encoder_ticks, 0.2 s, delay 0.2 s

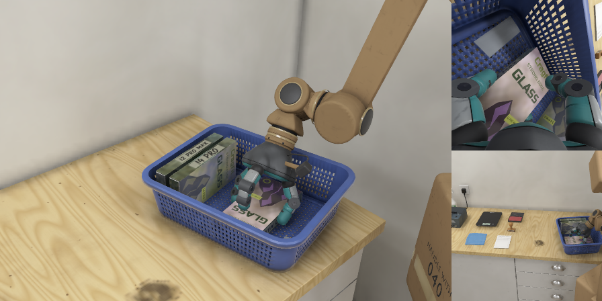R joints 35 50 164 40 91 -32, 495 -158 47, 35 54 -77, 94 -15 32, 89, tips 0 -60 120, 36 21 118, -54 31 119. Torso joints 208. Camera 518 582 625, 4 -85 -53, -100 -5 1
2449,2620,3908,2500,3088,1687,89,0,-60,120,36,21,118,-54,31,119,208

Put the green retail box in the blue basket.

2448,2621,3908,2501,3088,1687,82,0,-59,119,37,21,118,-51,30,120,208
